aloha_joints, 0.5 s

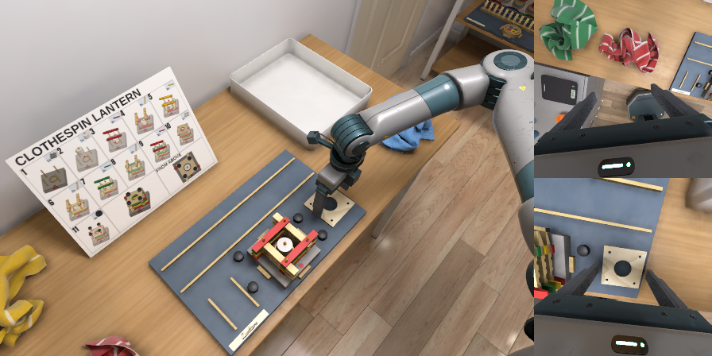R joints 89 78 -102 122 -97 79 66, 451 -444 45, 0 0 -100, -36 -93 0, 110. L joints 111 35 -98 80 -74 97 -135, 677 244 304, 0 0 -100, 0 -100 0, 128. Torso joints 729. Base. Camera 444 99 898, 18 -52 -83, -93 -37 3
[1.940, 0.611, -1.707, 1.404, -1.288, 1.697, -2.351, 1.00, 1.555, 1.361, -1.787, 2.125, -1.698, 1.374, 1.150, 0.86, 0.729, 0.000, 0.000, 0.000]

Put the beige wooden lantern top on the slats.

[1.940, 0.611, -1.707, 1.403, -1.288, 1.697, -2.351, 1.00, 1.522, 1.356, -1.799, 2.121, -1.733, 1.337, 1.158, 0.86, 0.729, 0.000, 0.000, 0.001]
